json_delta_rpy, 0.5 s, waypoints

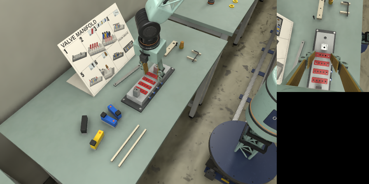R 302 -640 947, -22 -1 -98, 0 100 -1, 71. Camera 969 -280 1733, -52 -35 -78, -56 83 0

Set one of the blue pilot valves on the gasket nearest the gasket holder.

{"arm": {"position": {"x": 0.0, "y": 0.0, "z": 1.4}, "rotation": {"roll": 0.1, "pitch": 0.1, "yaw": 0.0}, "grip": 0.46}}
